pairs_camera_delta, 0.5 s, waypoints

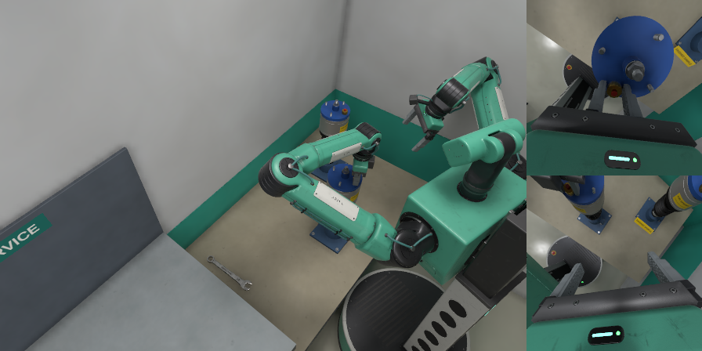R 518 -143 1329, -29 53 80, -8 -85 53, 110. L 338 11 1379, 2 66 75, 24 -73 64, 28. Base. Camera 2091, -4 -65 -76

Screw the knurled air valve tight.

R: position x=+0 y=+0 z=+0 | L: position x=+0 y=+0 z=+0 rotation rx=+0.6 ry=+11.1 rz=+12.8 grip=-18 | base forward=+0 left=+0 turn_left=+0.0
